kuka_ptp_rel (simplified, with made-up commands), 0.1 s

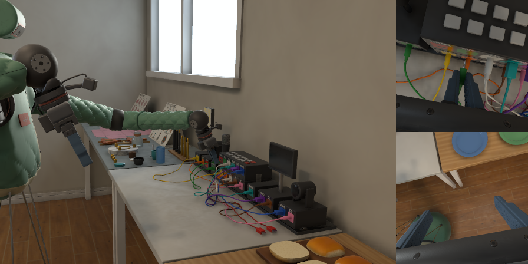R joints 102 116 -79 144 -83 83 -162, 394 -525 352, 41 8 -91, 20 -98 0, 110. L joints 63 48 -65 99 53 -83 58, 879 303 120, 40 8 -91, 20 -98 0, 10. Torso joints 634. Base. Camera 498 -1392 549, 17 97 -17, 99 -17 2

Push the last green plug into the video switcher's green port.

L: PTP_REL {A1 0.12, A2 -0.31, A3 0.06, A4 -0.74, A5 0.01, A6 0.15, A7 -0.43}
L: GRIP(0.3)
